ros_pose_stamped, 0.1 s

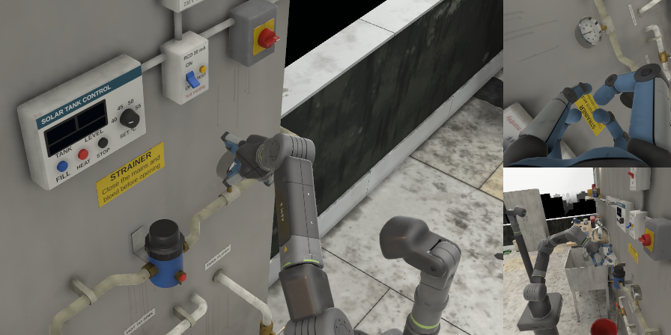R 528 -63 1235, 73 -24 -64, -1 93 -36, 7, tips 0 0 147, 23 0 108, 0 23 108, -23 0 108. Camera -308 902 2304, 49 -59 -65, -75 -66 3
pose: {position: {x: 0.5282, y: -0.0634, z: 1.2354}, orientation: {x: -0.079, y: 0.901, z: -0.166, w: 0.393}}
gripper: {position: 0.0074}
thumb: {thumb_x: 0.0000, thumb_y: -0.0001, thumb_z: 0.1469}
index: {index_x: 0.0228, index_y: 0.0001, index_z: 0.1082}
middle: {middle_x: 0.0000, middle_y: 0.0233, middle_z: 0.1083}
ring: {ring_x: -0.0232, ring_y: 0.0001, ring_z: 0.1084}

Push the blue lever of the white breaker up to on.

pose: {position: {x: 0.5377, y: -0.0551, z: 1.2689}, orientation: {x: -0.094, y: 0.848, z: -0.202, w: 0.481}}
gripper: {position: 0.0072}
thumb: {thumb_x: 0.0000, thumb_y: -0.0005, thumb_z: 0.1468}
index: {index_x: 0.0232, index_y: 0.0000, index_z: 0.1081}
middle: {middle_x: 0.0000, middle_y: 0.0234, middle_z: 0.1082}
ring: {ring_x: -0.0230, ring_y: 0.0001, ring_z: 0.1090}
